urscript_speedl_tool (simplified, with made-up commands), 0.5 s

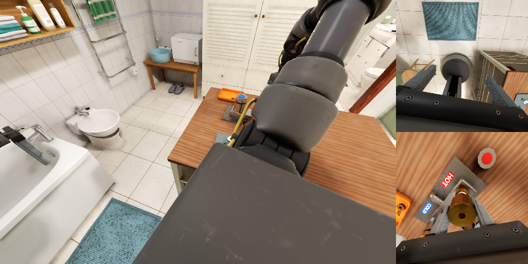R 359 401 585, 0 100 0, 48 0 -88, 50. L -354 258 121, 0 100 0, 52 0 86, 110. Base. Head -59 46. Camera 543, 0 72 70, 100 0 0

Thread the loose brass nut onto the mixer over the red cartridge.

right: speedl(in_tool([-0.001, 0.000, 0.003, 0.00, -0.01, -0.02]), a=5)
right: rq_move(162)
left: speedl(in_tool([0.000, 0.000, 0.000, 0.00, 0.00, 0.00]), a=5)
left: rq_move(0)
set_base([0.000, 0.000, 0.000])
set_head([0.00, 0.00])
